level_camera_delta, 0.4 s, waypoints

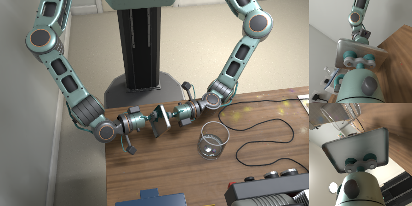R 17 695 473, 90 17 40, -28 93 24, 0. L 21 693 458, -93 -7 -37, -21 91 35, 0. Camera 790, 0 80 60, 100 0 0

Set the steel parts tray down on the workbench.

R496516499497498501500 L499514500498497499540
